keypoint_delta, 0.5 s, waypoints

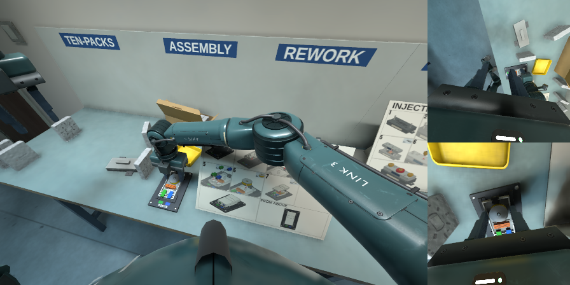R -146 489 340, 0 100 1, 97 0 -24, 48. L -382 197 279, 1 100 1, 64 -1 77, 45. Base. Head 0 43. Camera 523, 0 68 73, 100 0 0

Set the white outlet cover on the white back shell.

R506433501501501490504500511 B500500500
